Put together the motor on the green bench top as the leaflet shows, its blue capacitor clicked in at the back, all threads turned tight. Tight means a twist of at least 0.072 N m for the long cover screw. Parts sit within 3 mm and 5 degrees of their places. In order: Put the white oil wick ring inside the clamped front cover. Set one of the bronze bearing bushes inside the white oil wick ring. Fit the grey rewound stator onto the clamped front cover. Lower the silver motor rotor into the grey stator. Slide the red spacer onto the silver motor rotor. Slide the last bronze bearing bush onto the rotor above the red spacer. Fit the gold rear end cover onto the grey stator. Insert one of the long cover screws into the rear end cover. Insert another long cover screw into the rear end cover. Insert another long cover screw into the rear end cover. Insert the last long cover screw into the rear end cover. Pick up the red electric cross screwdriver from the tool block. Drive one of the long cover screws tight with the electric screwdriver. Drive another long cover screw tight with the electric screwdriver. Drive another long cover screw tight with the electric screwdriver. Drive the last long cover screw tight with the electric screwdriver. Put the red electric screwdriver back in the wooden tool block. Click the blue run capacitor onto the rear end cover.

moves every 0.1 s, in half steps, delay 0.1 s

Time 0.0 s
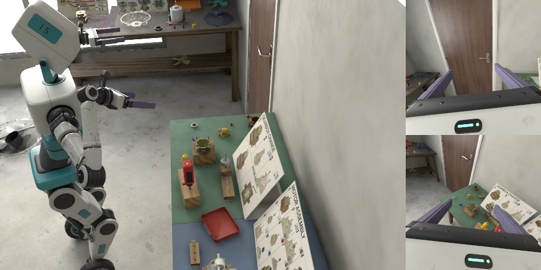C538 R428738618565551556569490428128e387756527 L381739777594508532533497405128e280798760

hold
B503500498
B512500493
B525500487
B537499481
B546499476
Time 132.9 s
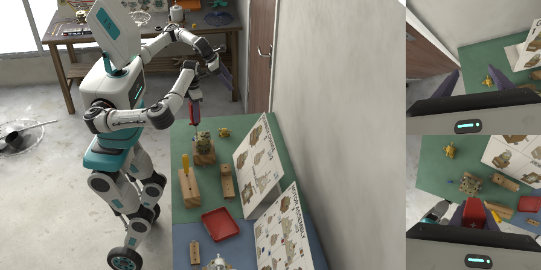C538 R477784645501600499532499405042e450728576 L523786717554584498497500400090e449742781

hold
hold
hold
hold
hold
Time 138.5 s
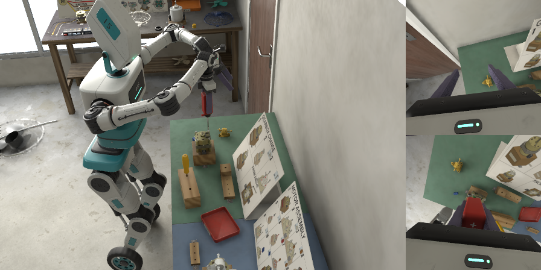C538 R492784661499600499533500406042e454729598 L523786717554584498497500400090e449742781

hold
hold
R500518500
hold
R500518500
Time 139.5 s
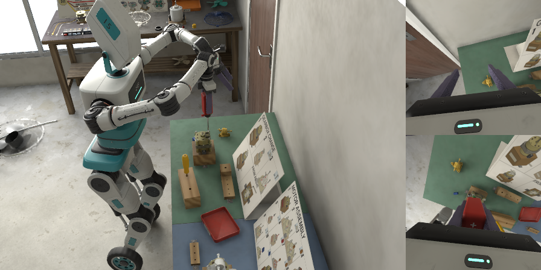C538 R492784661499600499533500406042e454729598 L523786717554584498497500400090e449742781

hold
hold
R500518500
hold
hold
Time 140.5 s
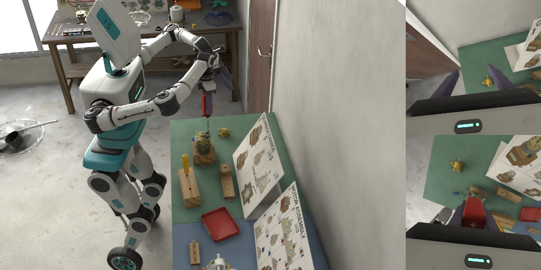C538 R492785661499600499533500406042e454729598 L523786717554584498497500400090e449742781

R500518500
hold
hold
R500518500
hold
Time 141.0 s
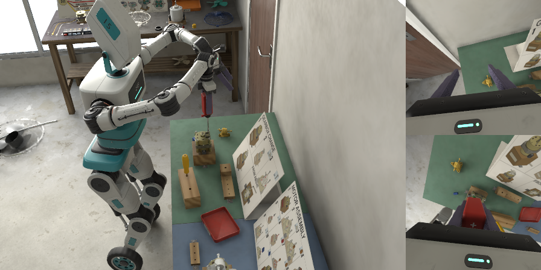C538 R492785661499600499533500406042e454729598 L523786717553584498497500400090e449742781

R500518500
hold
hold
hold
R500516500501502502500
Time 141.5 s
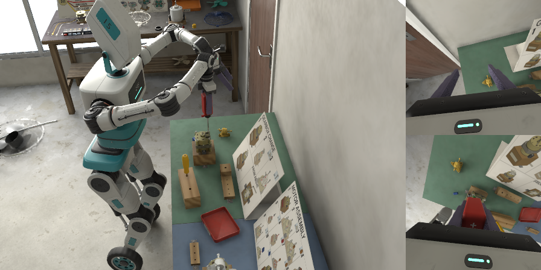C538 R492785661499600499534500406042e454729598 L523786717553584498497500400090e449742781

hold
hold
R500516500
hold
hold
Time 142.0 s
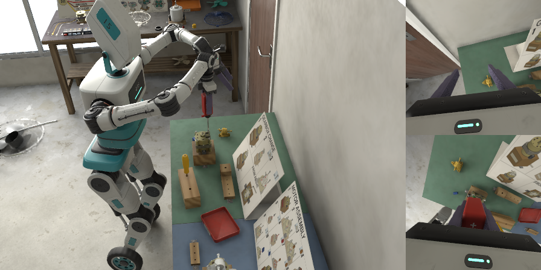C538 R492785661499600499535500406042e454729598 L523786717553584498497500400090e449742781

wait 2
R500508500
R500500500501502502500
R500494500500498500500
R500486500500496500500
R496472500500502500500
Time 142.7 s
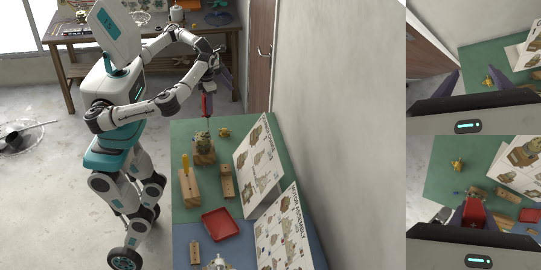C538 R492785661499600499536500407042e454729598 L524786717553585498497500400090e449742781

R485460499502510499500
R454476498
R431492494500502500500
R436502494
R454504498
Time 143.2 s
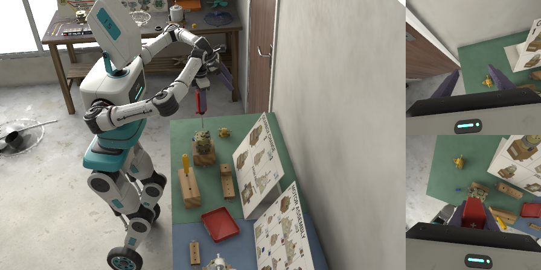C538 R481780660500600500532500405042e452725591 L523786717553585498497500400090e449742781

R477502500
hold
hold
hold
hold
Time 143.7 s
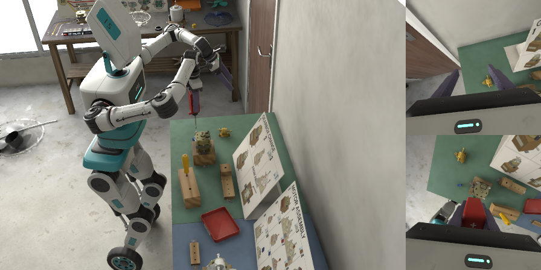C538 R477780660499600500532500405042e452726590 L523786717553585498497500400090e449742781

R497508499
R497516497
R497516499
R500512500
R500510500
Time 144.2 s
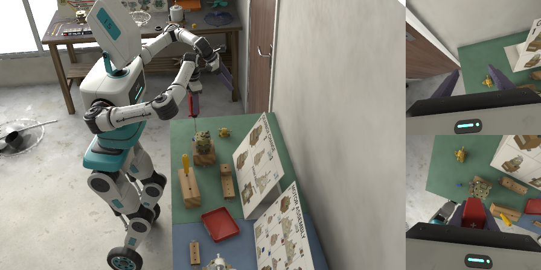C538 R476784659499600500532500405042e453727589 L523786717553585498497500400090e449742781

R500514500
R500520500
R502524499
hold
hold
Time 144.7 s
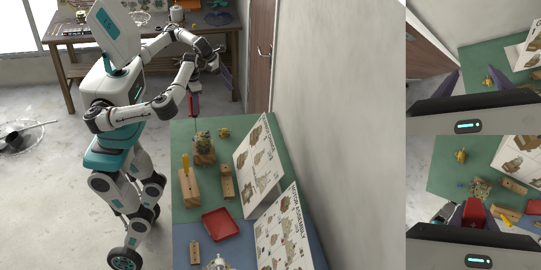C538 R477784660500600501532501405042e453727589 L523786717554584498497500400090e449742781

R497524499
hold
hold
R502524499
hold
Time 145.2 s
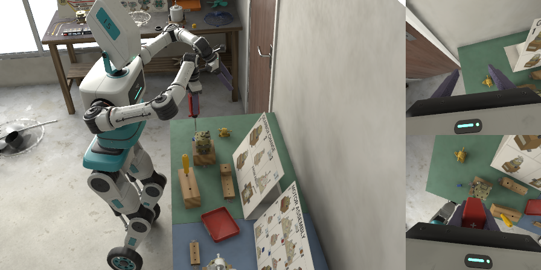C538 R477784659501600500532500405042e453727589 L523786717553584498497500400090e449742781

R497524499
R499524503
hold
hold
R497524499
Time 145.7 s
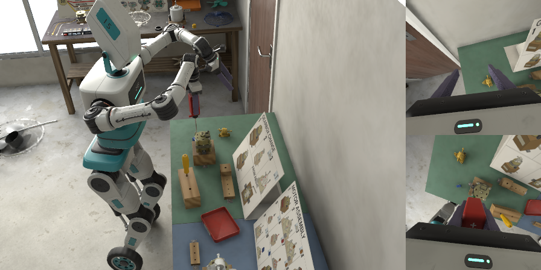C538 R477784659500600500532500405042e453727589 L523786717554584498497500400090e449742781

hold
hold
R499524498
hold
hold
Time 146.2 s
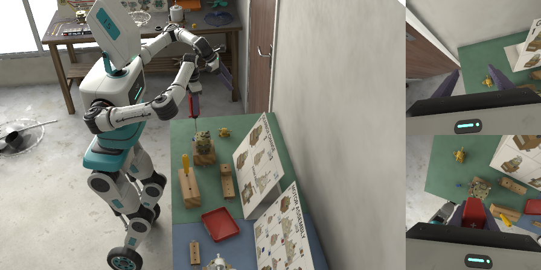C538 R476784659500600499532500405042e453727589 L523786717554584498497500400090e449742781

R502524499
hold
hold
hold
hold
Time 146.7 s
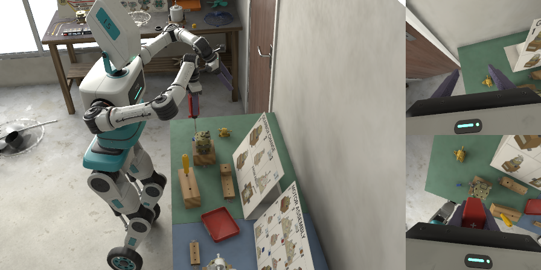C538 R476785660499600500532501405042e453728589 L523786717554584498497500400090e449742781

R501524497
hold
hold
hold
hold
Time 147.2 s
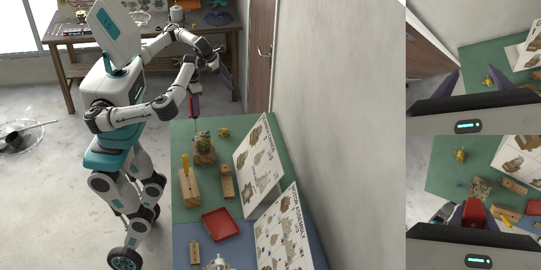C538 R477785659500600500533500405042e453728589 L523786717553584498497500400090e449742781

hold
hold
hold
hold
R499518498
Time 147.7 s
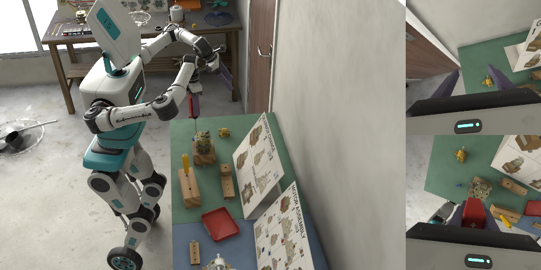C538 R477785660500600500534500406042e453728589 L523786717553584498497500400090e449742781

hold
hold
hold
hold
R499510498
R499502498499502503500
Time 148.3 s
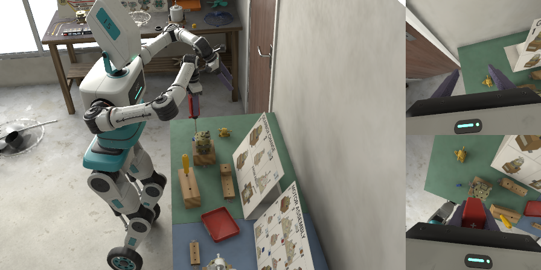C538 R477786660500600500534500406042e453728589 L523786717553584498497500400090e449742781

R497496499499498503500
R497486499501496502500
R499464498499500503500
R506444493499506503500
R530460476500506500500
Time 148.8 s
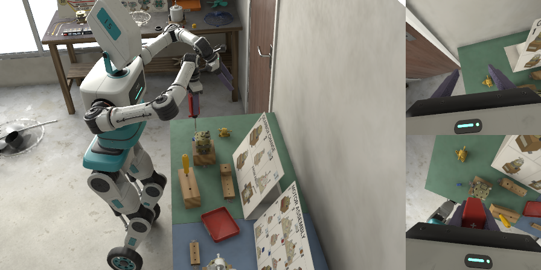C538 R477779659498600500534500406042e452725590 L523786717553585498497500400090e449742781

R555482454
R566496441
R561504445
R541516466
R520524484
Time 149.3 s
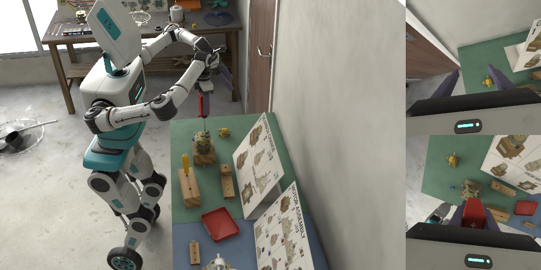C538 R491778647498600500532501405042e452727585 L524786717553585498497500400090e449742781

R507518495
hold
hold
hold
hold
R500506500
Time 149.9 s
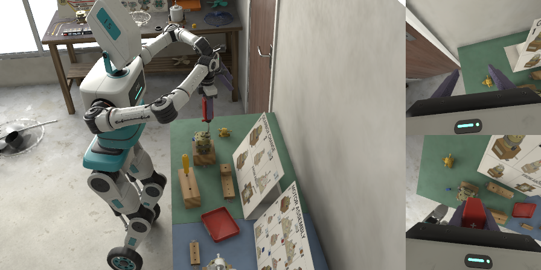C538 R493781646499600500533500406042e452728585 L524786717553585498497500400090e449742781

R501512502
R503514501
R500512500
R500510500
R500510500
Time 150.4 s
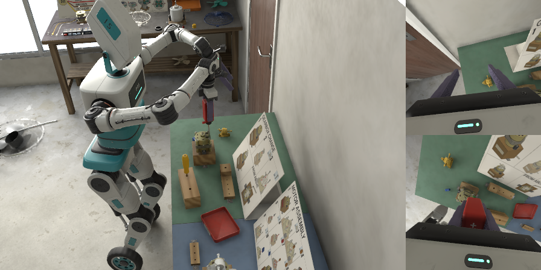C538 R493784646499600500533500405042e452729584 L523786717553585498497500400090e449742781

R500514500
R500518500
hold
R500520500
hold
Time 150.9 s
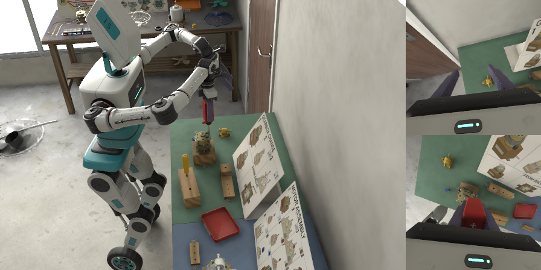C538 R493784646499600499533500405042e453730584 L523786717554584498497500400090e449742781

hold
hold
hold
hold
R500520500
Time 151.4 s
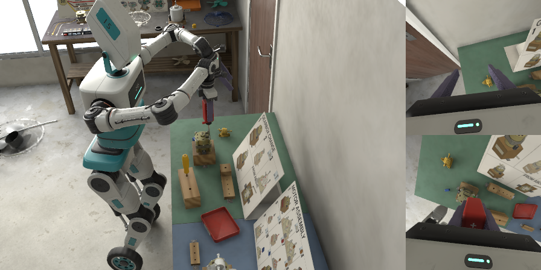C538 R493784646499600499533500405042e453730584 L523786717553584498497500400090e449742781

hold
hold
hold
R500518500
hold
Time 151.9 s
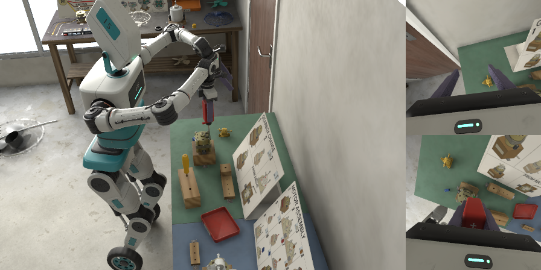C538 R493785646499600499533500405042e453730584 L523786717553584498497500400090e449742781

hold
hold
R500518500
hold
hold
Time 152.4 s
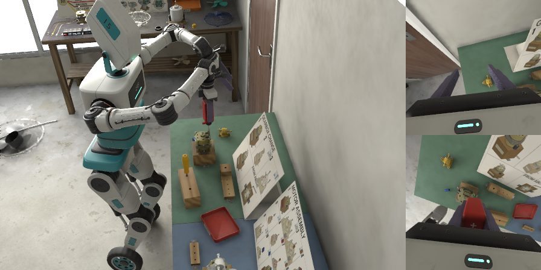C538 R493785646499600499533500405042e453730584 L523786717554584498497500400090e449742781

hold
R500518500
hold
hold
hold
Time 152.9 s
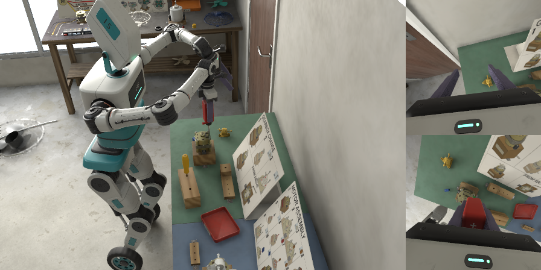C538 R493785646499600499533500405042e453730584 L523786717553584498497500400090e449742781

R500518500
hold
hold
hold
hold
